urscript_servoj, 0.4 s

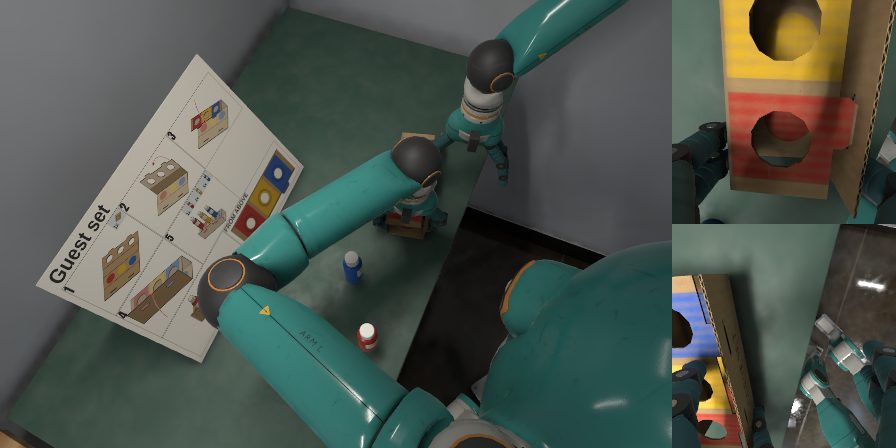R joints 122 57 -116 113 -74 52 27, 419 -125 63, -6 9 -99, -74 -67 -1, 126, tips 0 -75 146, 12 73 147, -12 74 147. L joints 90 38 -77 109 -107 83 -47, 410 12 22, 7 -4 -100, -74 -67 -3, 64, tips 0 44 144, 12 -37 147, -12 -37 146. Torso joints 444. Base. Camera 138 277 828, 39 -18 -90, -57 -82 -8
servoj([2.1231, 0.9929, -2.0164, 1.9800, -1.2941, 0.9034, 0.4773]) # right
rq_move(0) # right
set_thumb([0.000, -0.075, 0.146]) # right
set_index([0.012, 0.073, 0.147]) # right
set_middle([-0.012, 0.074, 0.147]) # right
servoj([1.5696, 0.6549, -1.3423, 1.8947, -1.8631, 1.4488, -0.8279]) # left
rq_move(126) # left
set_thumb([0.000, 0.044, 0.144]) # left
set_index([0.012, -0.037, 0.147]) # left
set_middle([-0.012, -0.037, 0.146]) # left
set_torso([0.444])
set_base([0.000, 0.000, 0.0000])

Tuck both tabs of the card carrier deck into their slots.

servoj([2.1155, 0.9867, -2.0194, 1.9765, -1.3017, 0.8980, 0.4806]) # right
set_thumb([0.000, -0.075, 0.145]) # right
set_index([0.012, 0.074, 0.147]) # right
servoj([1.5654, 0.6519, -1.3505, 1.8892, -1.8727, 1.4474, -0.8269]) # left
rq_move(162) # left
set_thumb([0.000, 0.031, 0.144]) # left
set_index([0.012, -0.029, 0.147]) # left
set_middle([-0.012, -0.026, 0.145]) # left
set_base([0.000, 0.000, 0.0001])
